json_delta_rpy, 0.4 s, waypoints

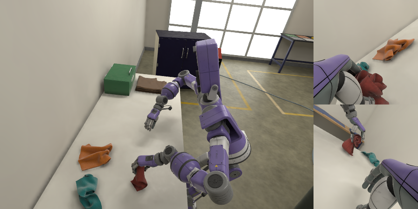R 401 -120 82, 15 31 -94, 40 85 34, 36, tips 15 21 124, 21 72 125, 4 72 125, -13 72 122. L 439 262 103, 30 0 -95, -95 0 -30, 23, tips 15 -27 125, 21 -65 126, 4 -65 126, -13 -65 122. Base. Camera 387 968 991, -1 -84 -54, -99 -5 9

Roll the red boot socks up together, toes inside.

{"right": {"position": {"x": 0.4, "y": -0.3, "z": 0.0}, "grip": 0.38, "thumb": {"thumb_x": -0.1, "thumb_y": 0.1, "thumb_z": 0.0}, "index": {"index_x": -0.5, "index_y": 0.5, "index_z": 0.4}, "middle": {"middle_x": 0.0, "middle_y": -0.1, "middle_z": 0.0}}, "left": {"position": {"x": 6.5, "y": -3.4, "z": 12.4}, "rotation": {"roll": 0.0, "pitch": 13.8, "yaw": 0.0}, "grip": 0.22, "thumb": {"thumb_x": 0.1, "thumb_y": -1.5, "thumb_z": -0.2}, "index": {"index_x": 0.0, "index_y": 0.5, "index_z": 0.2}, "middle": {"middle_x": 0.0, "middle_y": 0.3, "middle_z": 0.0}, "ring": {"ring_x": 0.0, "ring_y": 0.1, "ring_z": -0.1}}, "base": {"forward": 0.1, "left": -0.1, "turn_left": 0.0}}
